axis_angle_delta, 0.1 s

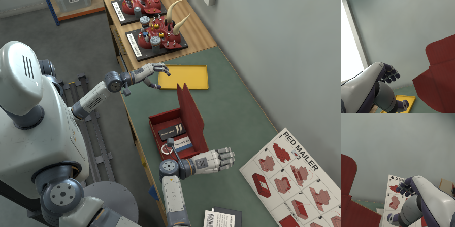R 591 -175 222, 75 16 -64, 66 -32 68, 60, tips 15 9 125, 21 84 125, 4 85 125, -13 85 122, -27 87 109. L 521 252 211, 73 -21 -65, -69 -24 -69, 59, tips 15 -10 124, 21 -84 125, 4 -84 125, -13 -85 122, -27 -87 109. Camera 254 -497 1181, 20 50 -84, 93 -37 0

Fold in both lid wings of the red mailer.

right position: 0.1 0.0 0.0; rotation: -0.43 0.89 -0.14 0.2; gripper: 6.0; thumb: 0.0 0.0 0.0; index: 0.0 0.0 0.0; middle: 0.0 0.0 0.0; ring: 0.0 0.0 0.0; little: 0.0 0.0 0.0
left position: 4.6 0.7 0.8; rotation: -0.62 -0.16 0.77 3.2; gripper: 5.9; thumb: 0.0 0.0 0.0; index: 0.0 0.0 0.0; middle: 0.0 0.0 0.0; ring: 0.0 0.0 0.0
